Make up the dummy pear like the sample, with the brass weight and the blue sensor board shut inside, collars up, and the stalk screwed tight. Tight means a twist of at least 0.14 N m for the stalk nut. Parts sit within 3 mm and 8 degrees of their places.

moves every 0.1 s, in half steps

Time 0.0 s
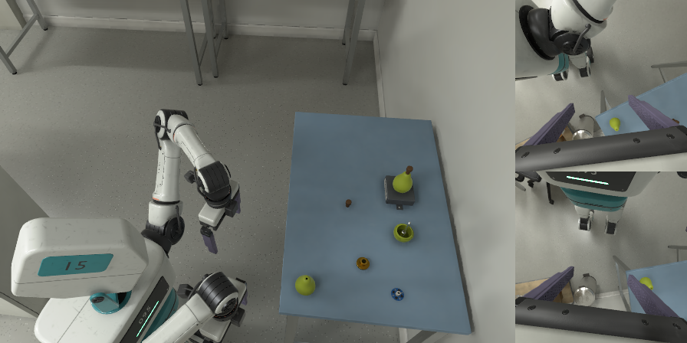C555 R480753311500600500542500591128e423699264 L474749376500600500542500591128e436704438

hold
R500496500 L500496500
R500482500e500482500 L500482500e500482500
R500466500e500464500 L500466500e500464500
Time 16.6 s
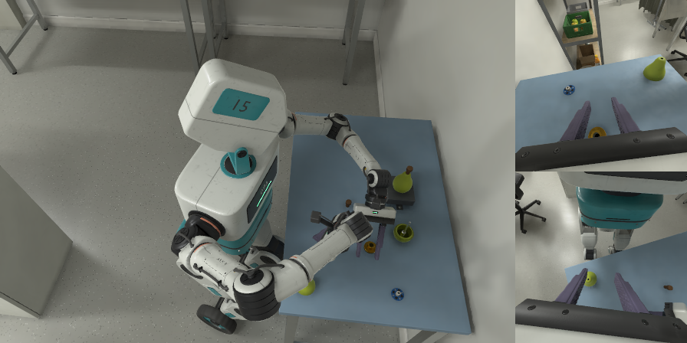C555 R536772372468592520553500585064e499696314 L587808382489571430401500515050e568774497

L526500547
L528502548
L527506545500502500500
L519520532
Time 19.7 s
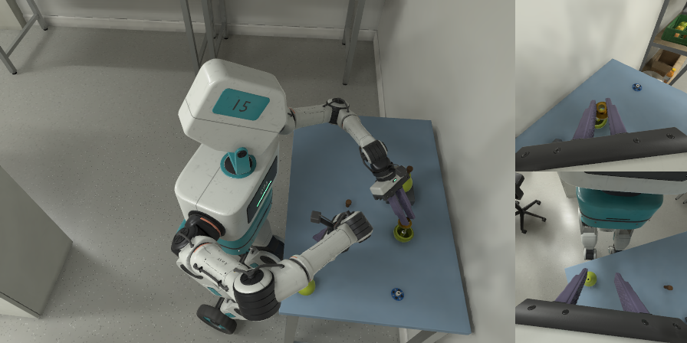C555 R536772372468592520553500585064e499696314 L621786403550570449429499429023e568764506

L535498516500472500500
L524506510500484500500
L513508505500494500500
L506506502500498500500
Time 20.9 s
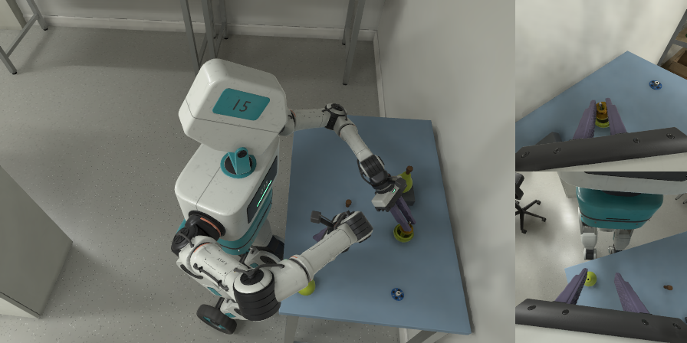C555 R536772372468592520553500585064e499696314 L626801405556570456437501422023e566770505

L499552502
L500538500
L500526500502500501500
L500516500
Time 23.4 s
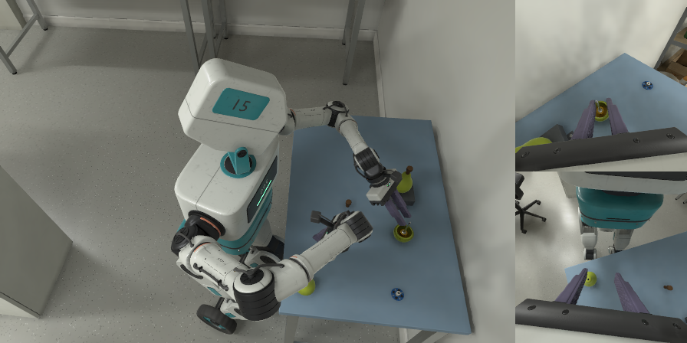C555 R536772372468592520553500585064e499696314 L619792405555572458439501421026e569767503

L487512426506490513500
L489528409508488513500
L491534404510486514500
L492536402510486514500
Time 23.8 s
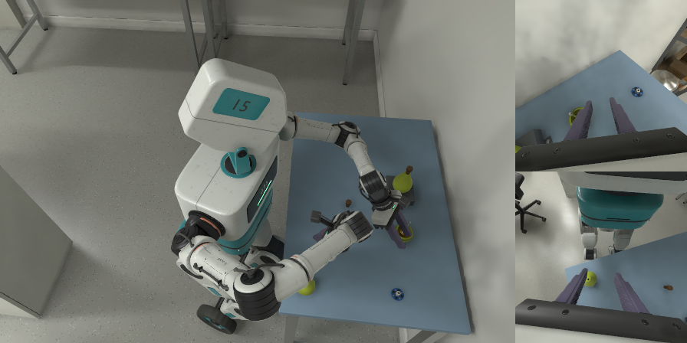C555 R536772372468592520553500585064e499696314 L617797387550580468446500416042e576769478

L490536401508488513500
L489536403508488513500
L489536409506488513500
L491536416504490512500
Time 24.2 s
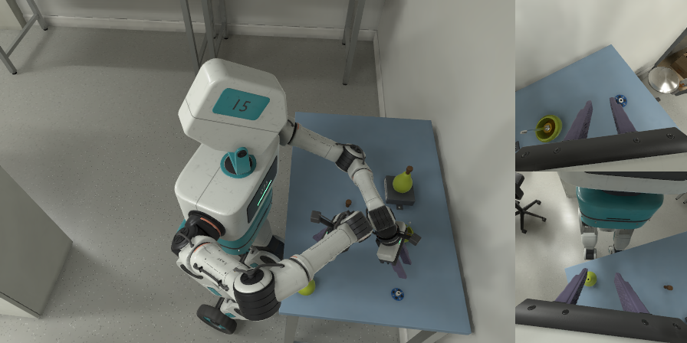C555 R536772372468592520553500585064e499696314 L614805366543587478455500411042e575768451

L492532432503492510500
L492528449502494507500
L497520467501496503500
L498514482
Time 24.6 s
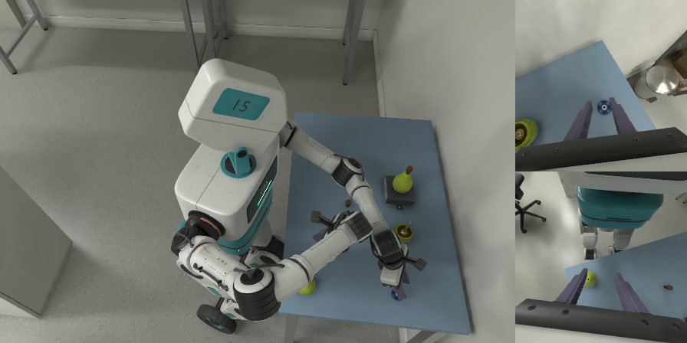C555 R536772372468592520553500585064e499696314 L613811354539590483459501409042e570765437

L498508493
L499504497499500502500
hold
hold
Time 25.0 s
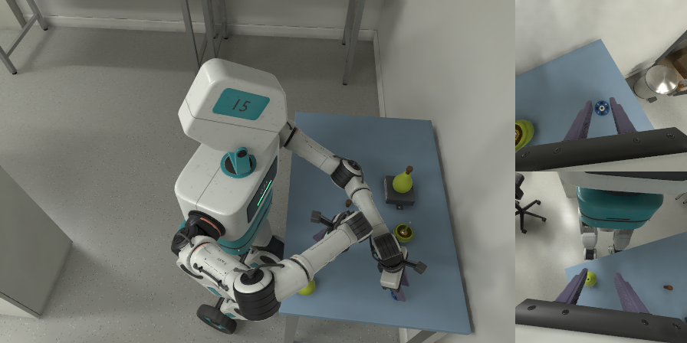C555 R536772372468592520553500585064e499696314 L612812353539591483460500409042e570765436

L502508501
L502518501
L501526503
L502530501498502499500
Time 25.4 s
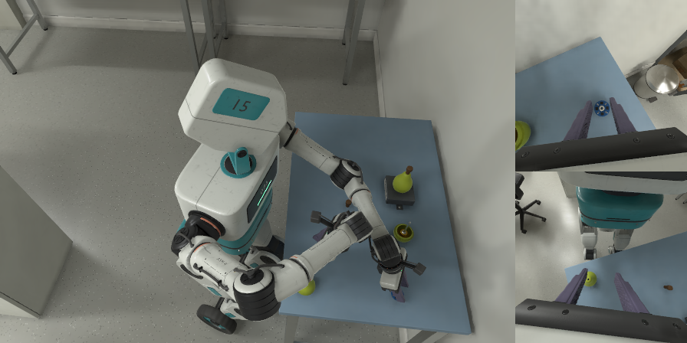C555 R536772372468592520553500585064e499696314 L613814353539591483460500409042e569767436

L502524501
L500516500500500500500
hold
hold
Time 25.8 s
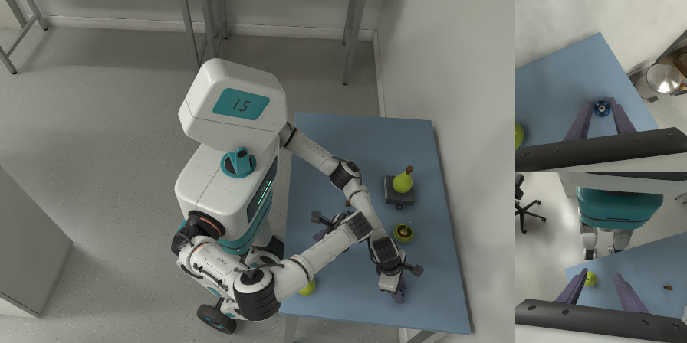C555 R536772372468592520553500585064e499696314 L613819353539591483459500409042e569769437

L500500500500500500460
L500500500500500500460
L500500500500500500460
hold
L500500500500500500473
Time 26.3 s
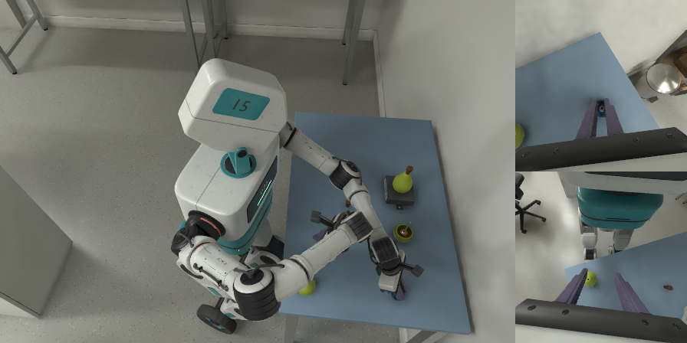C555 R536772372468592520553500585064e499696314 L613819353539591482459500409013e569769437

hold
hold
hold
R499512497502502505500 L502490507
R498526493507504511500 L507478517
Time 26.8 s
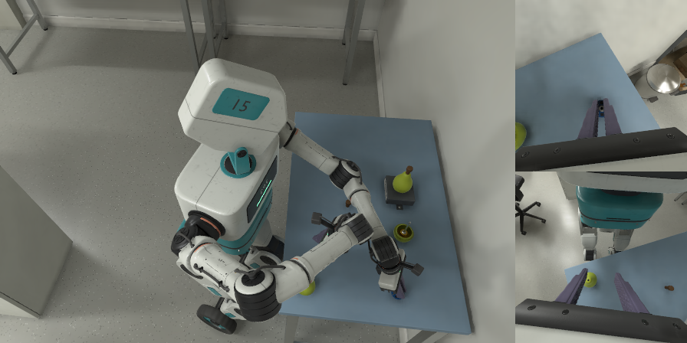C555 R536774372466591522554500584064e499697313 L613817354539590482459500409012e569768438

R496546486511506518500 L511464536500496500500
R496564482515510524500e524556481 L515454554500492500500
R495576477520510528500e524570479 L519446572500490500500
R495580473520510528500e523582476 L522442588501488503500
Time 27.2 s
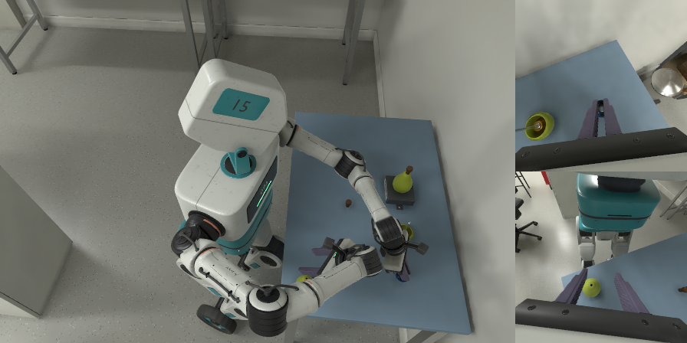C555 R535788367451580536559500581064e504709309 L617807367540590484464499407012e574767447

R495570473516510522500e517572481 L526440596501486503500
R496556475512508515500e511552487 L527440598502484501500e526464570
R498536482507504509500 L527444600502484501500e524460572
R499520489 L526448598501484503500e515470567
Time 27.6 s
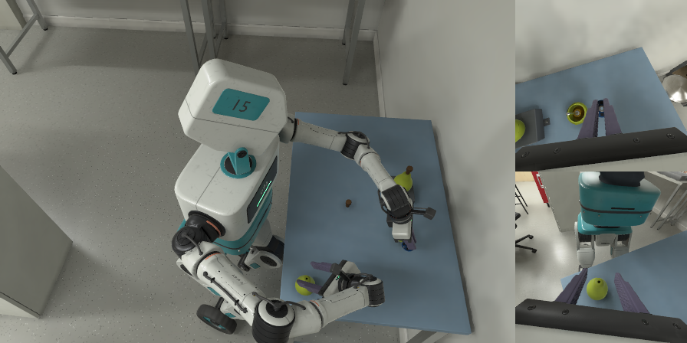C555 R534798363445571544563500578064e507722306 L622795386542590488474500404012e579761463

L522460588501486503500e510470563
R501500498 L521474575502488501500e507468560
R501500498500500500500 L516492558502490501500e501486545
L512504540500494500500
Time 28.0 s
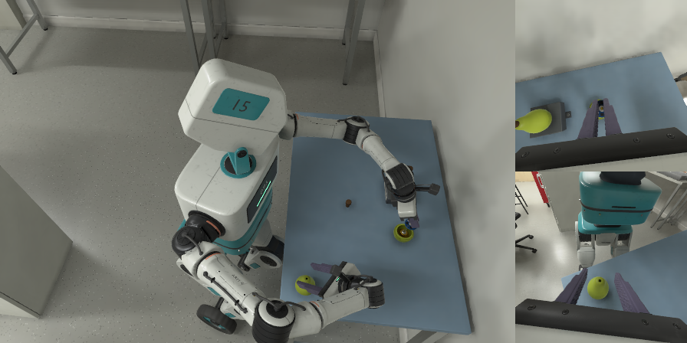C555 R534799362445571544563500578064e507722306 L626790404542591493483500401012e580756475

L506510525
L504508514500498500500
hold
L502502501
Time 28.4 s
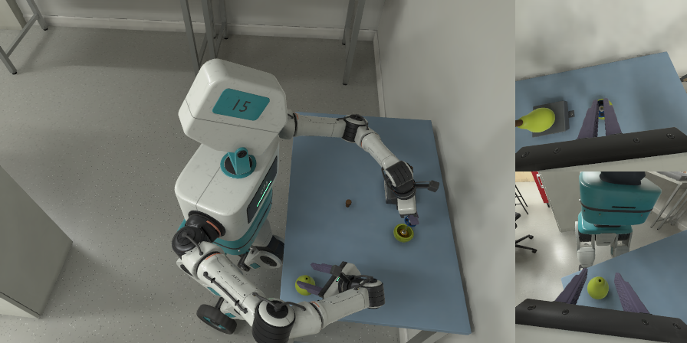C555 R534799362445571544563500578064e507722306 L627791406542591493484500401012e580757479

hold
L500500500
R499502502
R500510500
R500520500 L498502499
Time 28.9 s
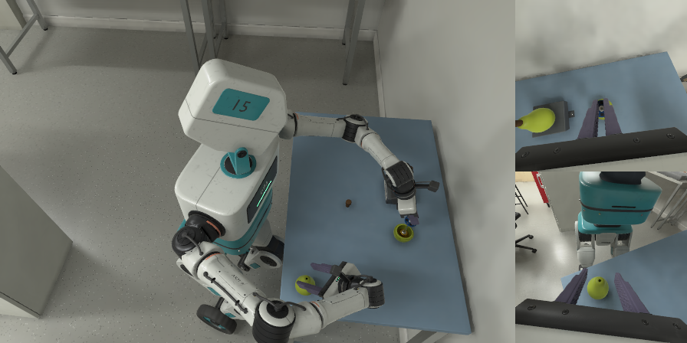C555 R534800362445571544563500578064e507723306 L627791406542591493484500401012e580757479

R500530500 L498504499
R498536499 L498508499
R498530499 L500516500
R500520500501500498460 L500528500
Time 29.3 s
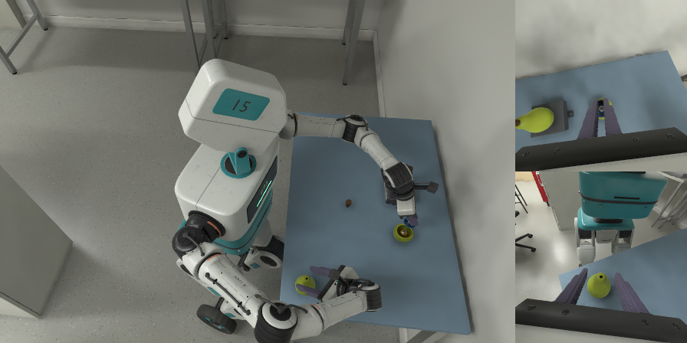C555 R534807362445570544563500578064e508727306 L627793406542591493484500401012e579758479

R500510500501500498460 L500546500
R500502500500500500460 L500560500
R500500500500500500460 L500562500
R500500500500500500468 L500554500
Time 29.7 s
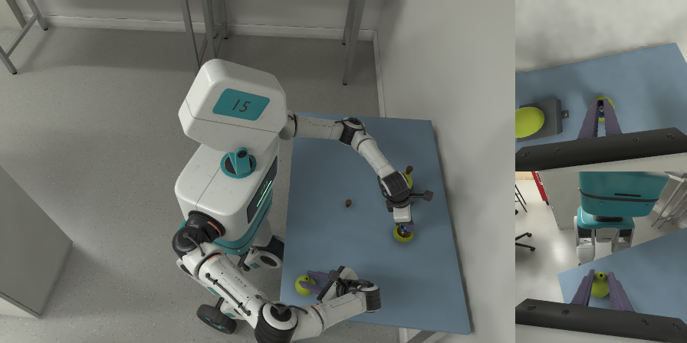C555 R534808362445571545563500578032e508728306 L627805406542591493484500401012e578763480

L500536500
L502520501
L499508502
hold
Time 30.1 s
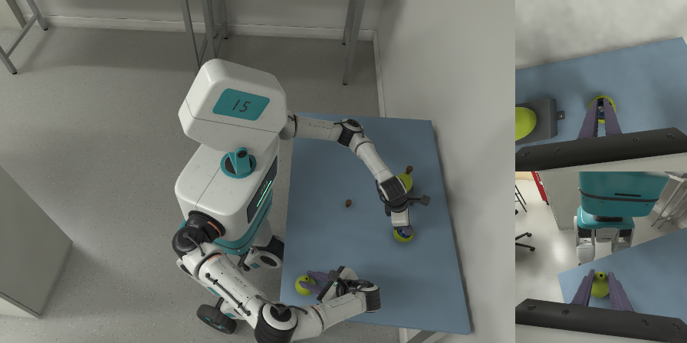C555 R534808362445571545563500578032e508728306 L627810406542591493484500401012e577765481

L500500500
hold
hold
hold
L500500500500500500514
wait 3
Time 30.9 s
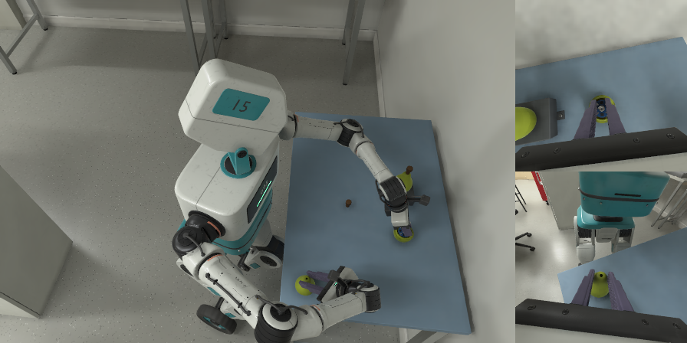C555 R534808362445571545563500578032e508728306 L627810406542591493484500401027e577765481

hold
hold
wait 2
R508490503 L500492500
R518478510500504500500 L498482499
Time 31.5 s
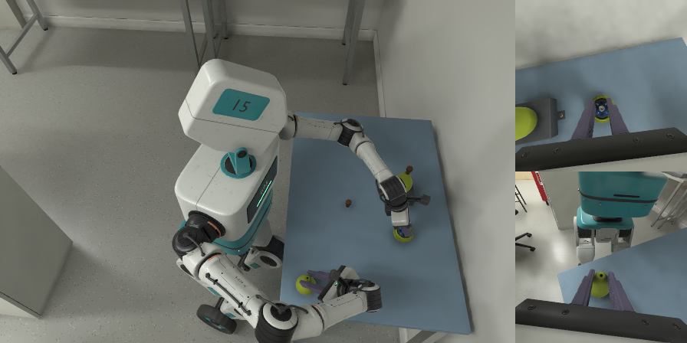C555 R535807363445571545563500577032e509728306 L627809406542591493484500401026e577765481

R535468521500514500500 L493478502
R555462532500526500500e510484514 L484480503500496500520
R576460543500540500500e511482517 L468480502501488504500
R592460553500550500500 L446478496502482507500
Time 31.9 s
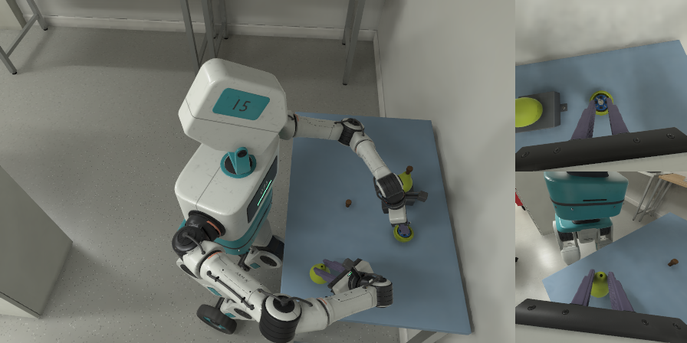C555 R548798371457571556580500560032e511724309 L621804407540591496490499400028e578764480

R601462558500558500500 L424482488501470511500e510480470
R607464558501564498500 L406490484499458515500e514466467
R608464556501564498500 L398498496498446518500e512464470
R608464554501564498500 L396504508497438522500e510466484
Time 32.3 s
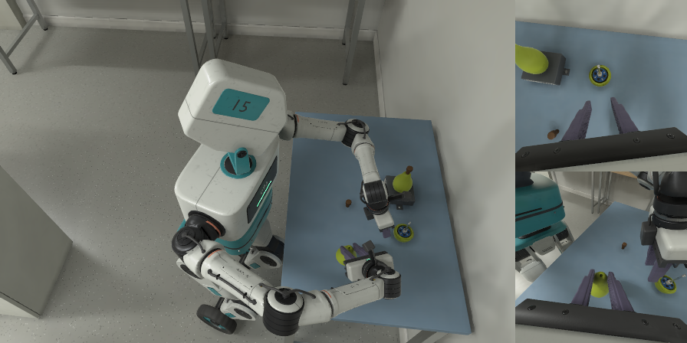C555 R571790383486571569598501519032e513721313 L601803405530595506524498403046e580758474

R610466555501564498500 L406506533492432525500e507462517
R610466555501566498500 L421504557490428524500e503456552
R610466550500566500500 L442504582488432521500e495452589
R608464548500564500500 L461506594487438519500e480466612
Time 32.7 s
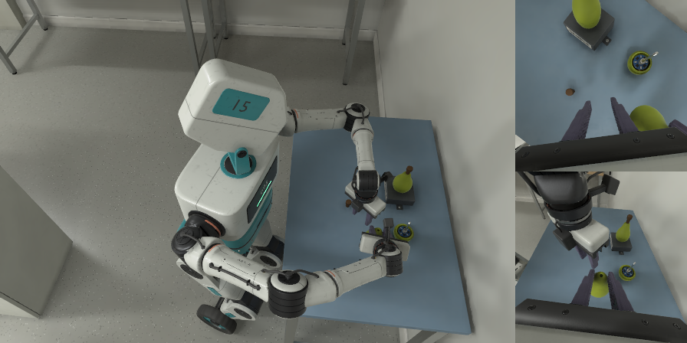C555 R595783395520571568596501471032e515714320 L586803419512599508569498427046e580749484

R609466546501564498500 L476508595488444517500e468488618
R605470545499562497500 L483512587488454515500e459500606
R593478538499558497500 L483516568490464509500
R580488532499550497500 L481518549494472506500
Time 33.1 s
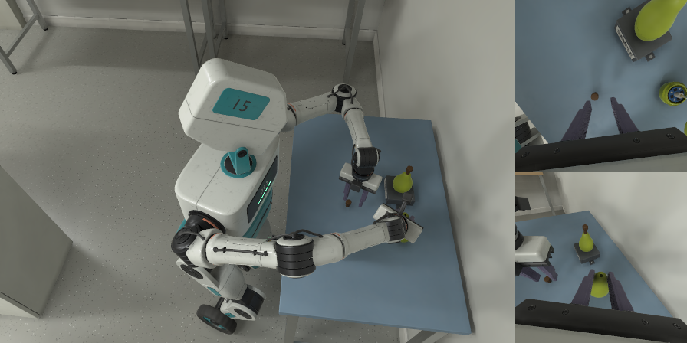C555 R617777404547571552574500433032e520704338 L581806436502600502589499453046e572748507

R560502521501540498500e514490575 L485516526496482505500
R543508515501528498500e511502553 L490512511497492503500
R526510509499518497500e508506532 L494506504
R513510505498510499500e506504519 L497502501500498500500
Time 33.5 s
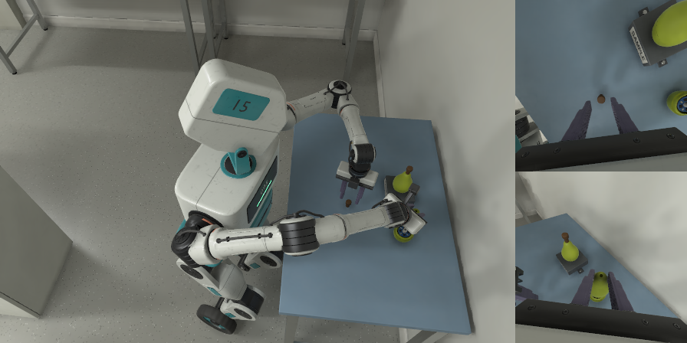C555 R625779408557571542560500420032e522704350 L579808438500600500591500459046e569748512

R506506500500504500500
hold
hold
hold
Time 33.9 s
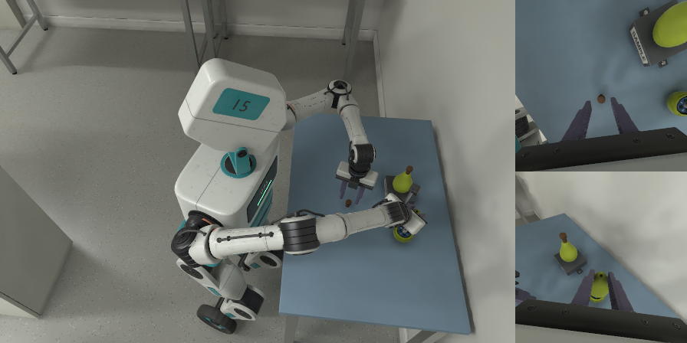C555 R626780407557571542559500419032e523705351 L579809438500600500591500460046e569748512

R497512501 L501510503
R497530501498500499500e506516494 L501522503
R498550499e512530489 L501532503500502500500
R500560500e513538487 L502536501
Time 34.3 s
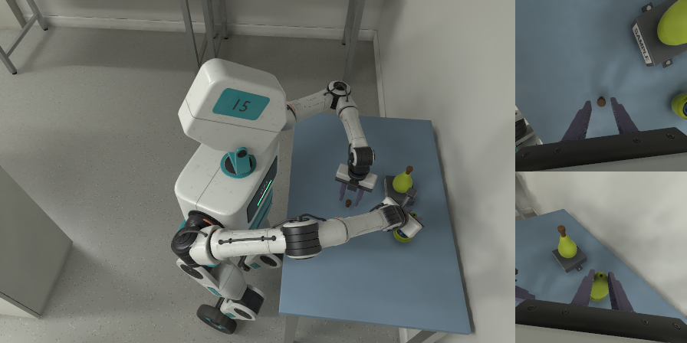C555 R625787407557571541559499419032e524708350 L579814439500600500591500459046e568749513

R500558500e514540490 L502530501
R500548500e511534491 L502520501500500500460
R500538500 L500510500500500500460
R500530500 L500502500500500500460
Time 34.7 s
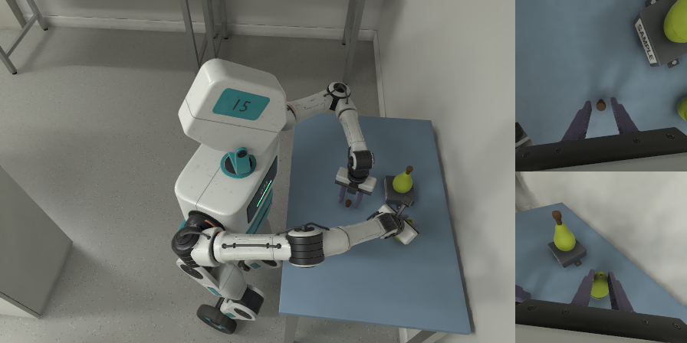C555 R625798408557571541559499419032e527716348 L580818439500600500591500459046e568751513

R500522500
R500514500
L500500500500500500472
hold
R498500499
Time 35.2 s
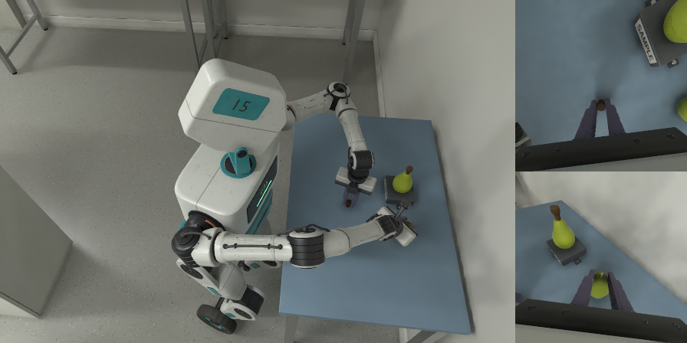C555 R625800408557571541559499419032e528718349 L580818439500600500591500459019e568751513

hold
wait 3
R500500500500500500520
hold
hold
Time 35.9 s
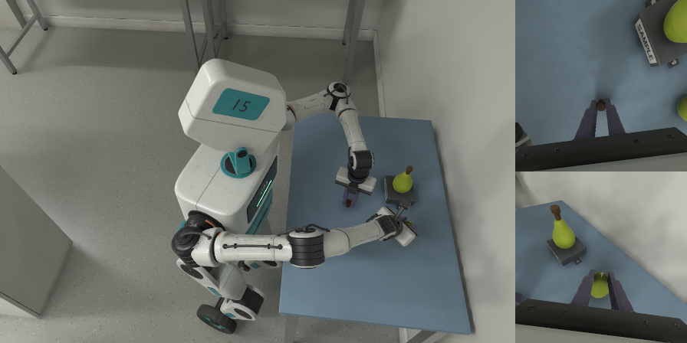C555 R625800407557571541559499419035e527718348 L580818439500600500591500459019e568751513

hold
hold
hold
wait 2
R497494497501500498500 L506488496
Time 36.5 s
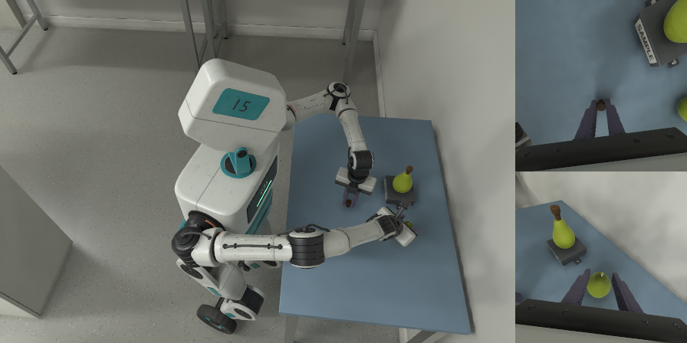C555 R625800407557571541559499419052e527718349 L580818439500600500591500459019e568751513

R490490492504500495540 L515476488500498500500
R484500486508500490540 L529460478500492500500
R481514483511500487540 L545448467500486500500
R478526484514500484540 L560438455500480500500
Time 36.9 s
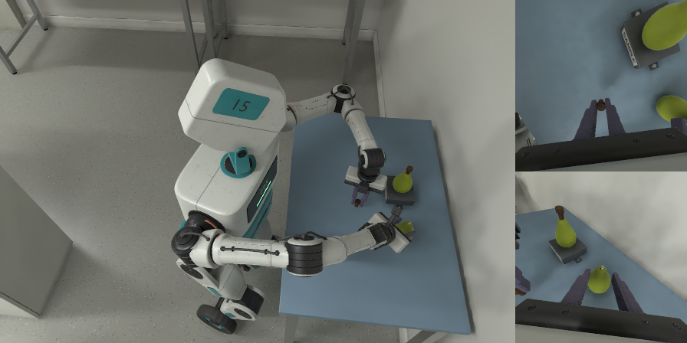C555 R621801404563563545559499419057e526716343 L588808433499600500594501466019e571749508

R478534484514500484540 L571430446501476498500
R481530487508500490530 L578428445501472498500
R488520492504500495500 L579430443501470498500
R494510498 L579432443501470498500e526454420
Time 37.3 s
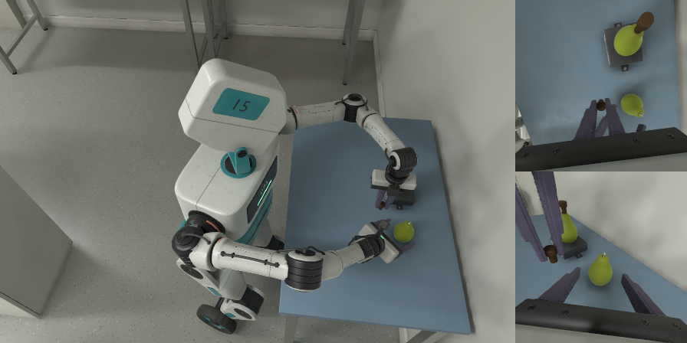C555 R618807402567556549559500419098e525721336 L605792421499600500599501487019e579744491

R498504499e501504498 L577436442499470497500e519440422
L573448449499472497500e511450425
L564466455499476496500
L550488464499484496500
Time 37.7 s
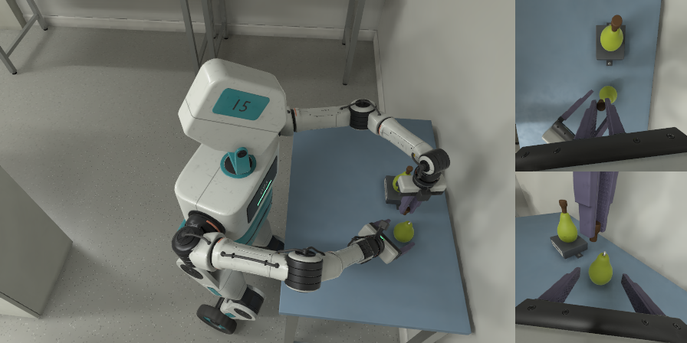C555 R618807402567556549559500419098e525721336 L619782410499600500600501506019e582734474

L538502475501490498500
L524510485501494498500
L513510492499496497500
L505506498
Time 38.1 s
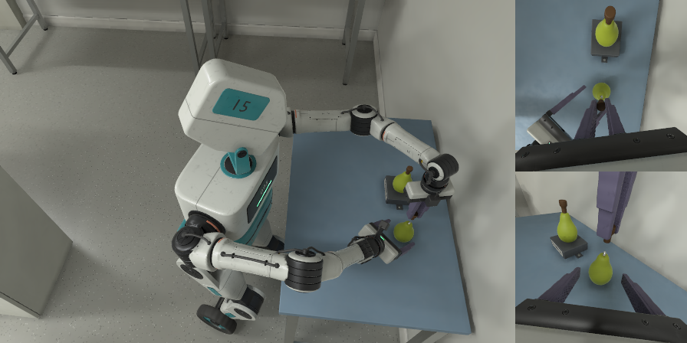C555 R618807402567556549559500419098e525721336 L624784407500600500599500510019e582733467

L503502499
hold
hold
R505508504
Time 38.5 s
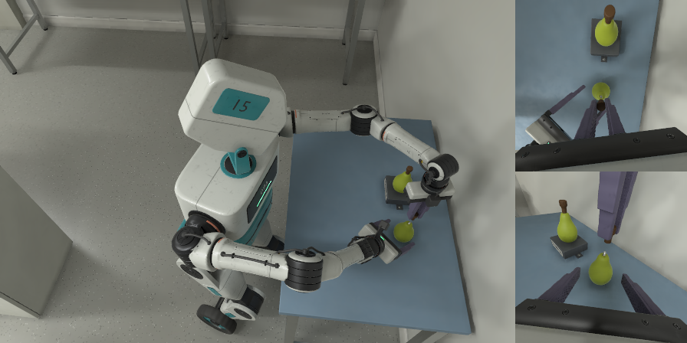C555 R618807402567556549559500419098e525721335 L624784407500600500599500510019e582733467

R510518508
R515528512
R518534515
R518534515
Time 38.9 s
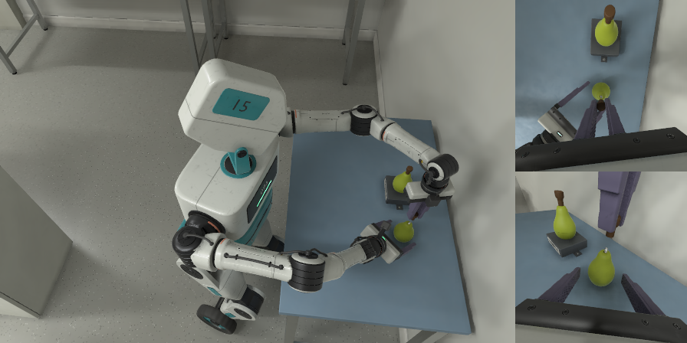C555 R621813405567556549559500419098e527728338 L624784407500600500599500510019e582733467

R517530512
R514522509
R509514505
hold
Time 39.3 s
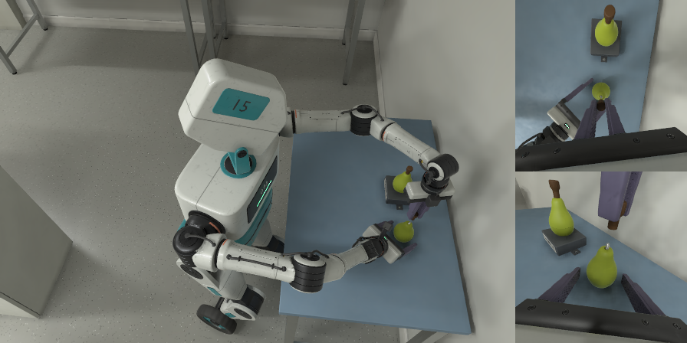C555 R624818407567556549559500419098e529735340 L624784407500600500599500510019e582733467

R500500500500502500500
R500500500500502500460
R500500500500500500460
R500500500500500500460
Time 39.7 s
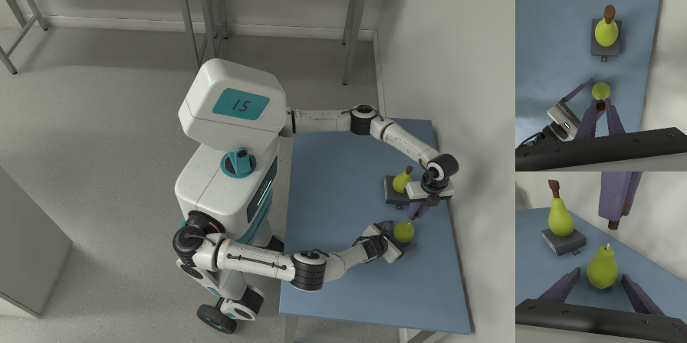C555 R624818407567556548558500419098e529735340 L624784407500600500599500510019e582733467

L500500500
hold
R500500500500500500460
R500500500500500500490
R500500500500500500490
R500500500500500500490
hold
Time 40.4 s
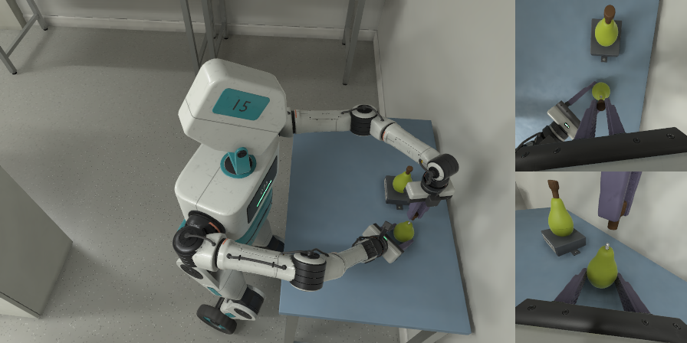C555 R624818407567556548558500419066e529734341 L624784407500600500599500510019e582733467

hold
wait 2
L499510502
L499520502
L501530503
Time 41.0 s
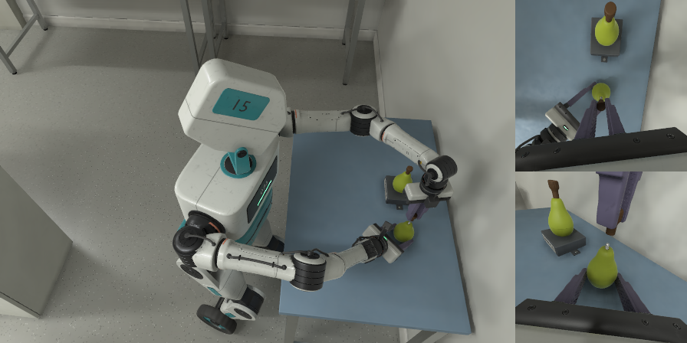C555 R624818407567556548558500419066e529734341 L624787407500600500599500510019e582734468

L501534503
L499528502
L499518502
L500510500
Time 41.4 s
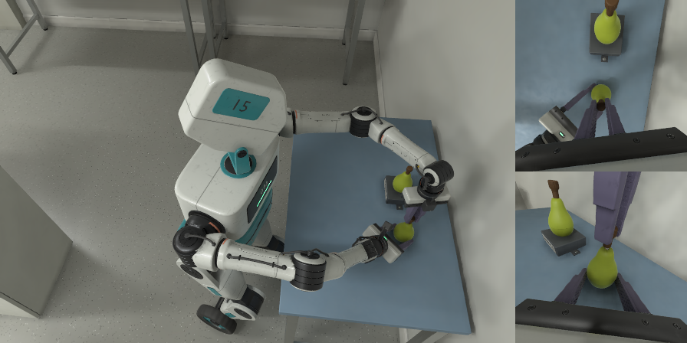C555 R624818407567556548558500419066e529734341 L624792407500600500599500510019e582737469

L500508500
hold
hold
L500504500500546500500
L502504501502592501500
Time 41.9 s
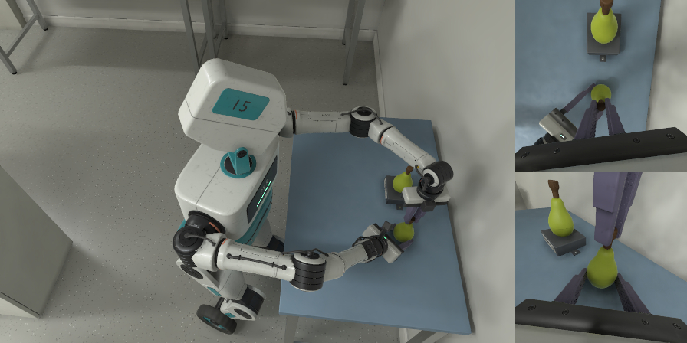C555 R624818407567556548558500419066e529734341 L624792407500600500600500497019e582738469

L502504501502608501500
L500504500500610500500
L500504500500612500500
L500504500500612500500
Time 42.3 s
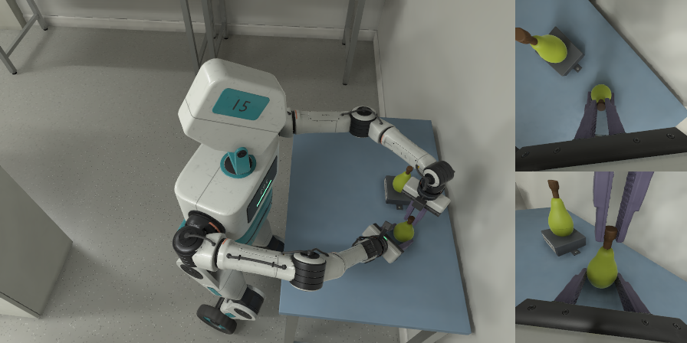C555 R624818407567556548558500419066e529734341 L624792407500600500565500424019e582737468

L500504500500610500500
L500504500500610500500
L500504500502612501500
L500504500502612501500
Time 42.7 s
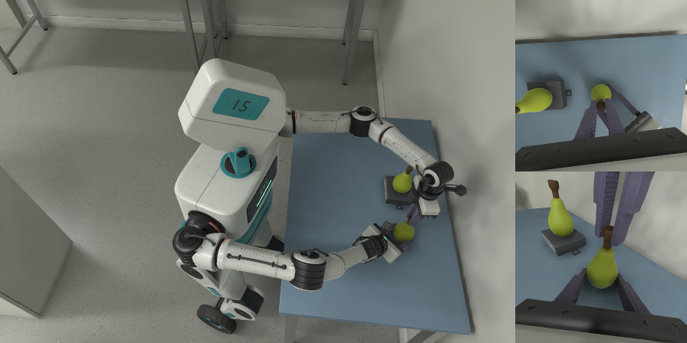C555 R624818407567556548558500419066e529734341 L624792407500600500488500401019e582737468

L500504500500610500500
L500504500500610500500
L500504500500612500500
L500504500502612501500
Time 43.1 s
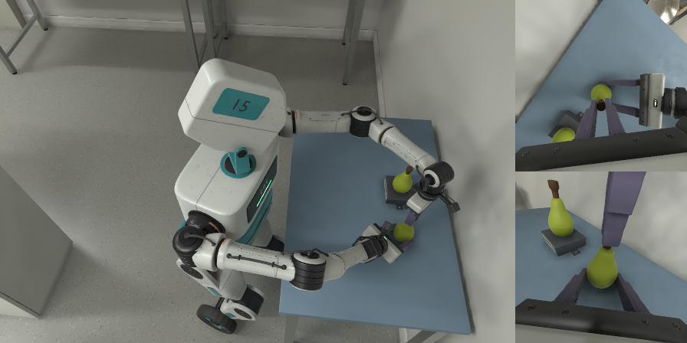C555 R624818407567556548558500419066e529734341 L624792407500600500418500442019e582737468

L500504500500610500500
L500504500500610500500
L500504500500612500500
L500504500500612500500
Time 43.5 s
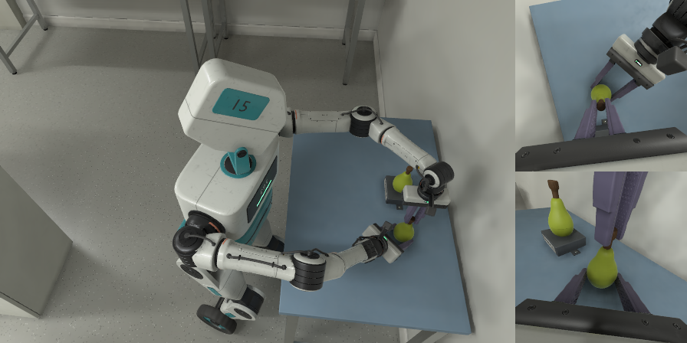C555 R624818407567556548558501419066e529735341 L624792407500600500402500522019e582736468

L499504502500610500500
L499504502500610500500
L499504502500612500500
L500504500502612501500
